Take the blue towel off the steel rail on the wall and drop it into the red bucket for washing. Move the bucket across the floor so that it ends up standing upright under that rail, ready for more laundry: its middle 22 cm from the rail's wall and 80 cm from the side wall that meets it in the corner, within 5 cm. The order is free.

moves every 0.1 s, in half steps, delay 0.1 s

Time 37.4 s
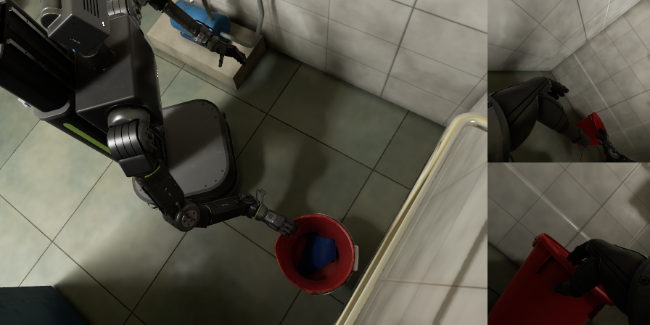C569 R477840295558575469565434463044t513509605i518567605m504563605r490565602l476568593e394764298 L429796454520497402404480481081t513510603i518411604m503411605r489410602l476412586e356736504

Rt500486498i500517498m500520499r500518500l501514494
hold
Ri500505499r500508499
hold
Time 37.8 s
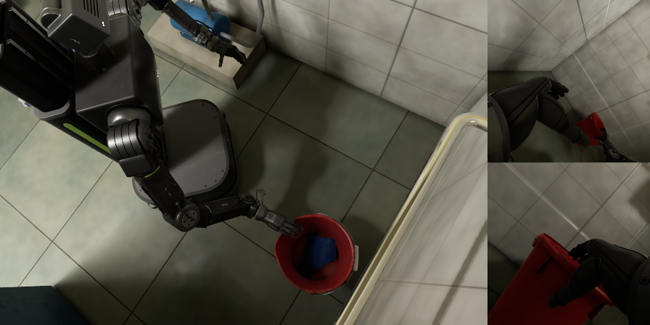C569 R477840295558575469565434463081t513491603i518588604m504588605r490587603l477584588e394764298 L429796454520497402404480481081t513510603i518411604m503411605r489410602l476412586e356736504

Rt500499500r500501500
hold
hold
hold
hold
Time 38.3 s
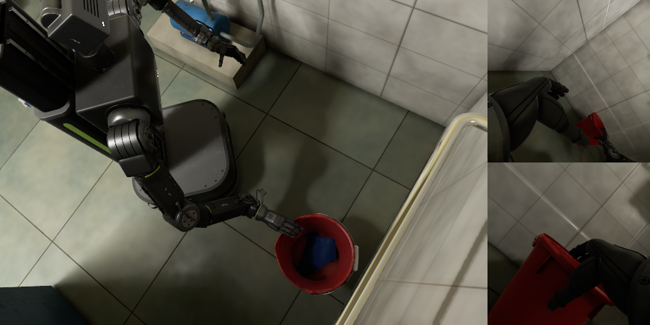C569 R477840295558575469565434463081t513489603i518589604m504589605r490590602l477587586e394764298 L429796454520497402404480481081t513510603i518411604m503411605r489410602l476412586e356736504

hold
R496496501498500501500
R490490503
R481476508
R470458515
R463438518
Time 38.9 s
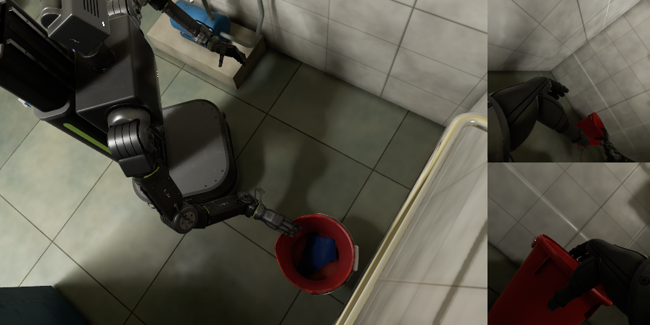C569 R475838296558575468566434463081t513489603i518589604m504589605r490590602l477587586e393763296 L429796454520497402404480481081t513510603i518411604m503411605r489410602l476412586e356736504

R462420520
R463408518
R467398517e441464453
R475396514e438470464
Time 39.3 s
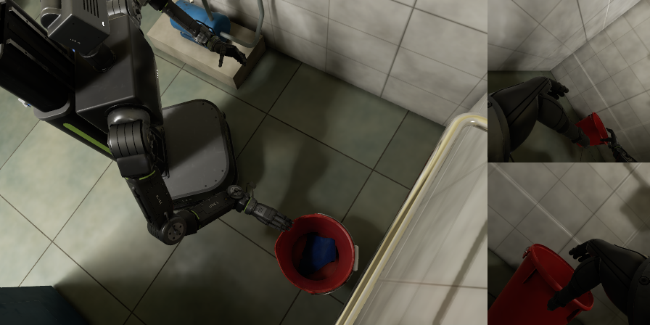C569 R469825299557576468566434463081t513489603i518589604m504589605r490590602l477587586e385758287 L429796454520497402404480481081t513510603i518411604m503411605r489410602l476412586e356736504

R481404511e436478478
R487420506e451482486
R490442503
R494462502
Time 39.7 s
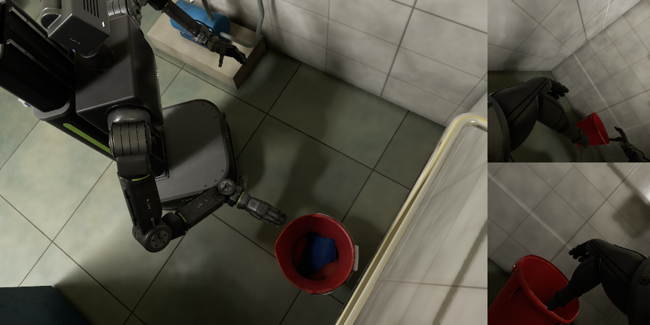C569 R465809301557576469566435463081t513489603i518589604m504589605r490590602l477587586e376753282 L429796454520497402404480481081t513510603i518411604m503411605r489410602l476412586e356736504

hold
hold
hold
hold
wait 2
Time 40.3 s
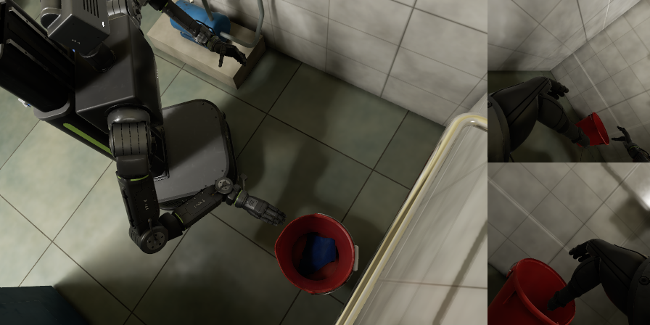C569 R465806302558575468566434463081t513489603i518589604m504589605r490590602l477587586e374752281 L429796454520497402404480481081t513510603i518411604m503411605r489410602l476412586e356736504

hold
R499502498
hold
hold
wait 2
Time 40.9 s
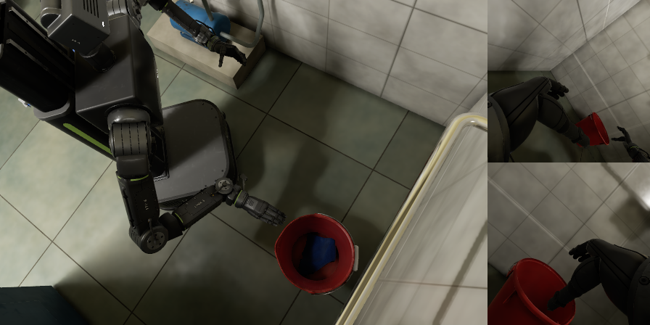C569 R465806301558575468566434463081t513489603i518589604m504589605r490590602l477587586e374752281 L429796454520497402404480481081t513510603i518411604m503411605r489410602l476412586e356736504

hold
hold
hold
hold
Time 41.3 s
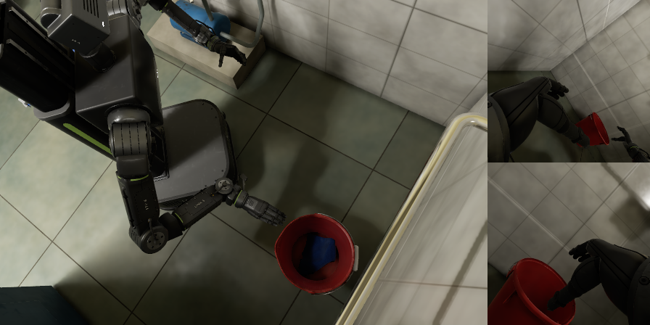C569 R465806301558575468566434463081t513489603i518589604m504589605r490590602l477587586e374752281 L429796454520497402404480481081t513510603i518411604m503411605r489410602l476412586e356736504

hold
hold
hold
hold
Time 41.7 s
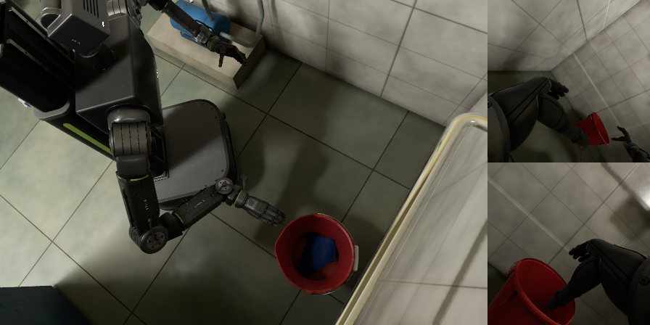C569 R465806301558575468566434463081t513489603i518589604m504589605r490590602l477587586e374752281 L429796454520497402404480481081t513510603i518411604m503411605r489410602l476412586e356736504

done
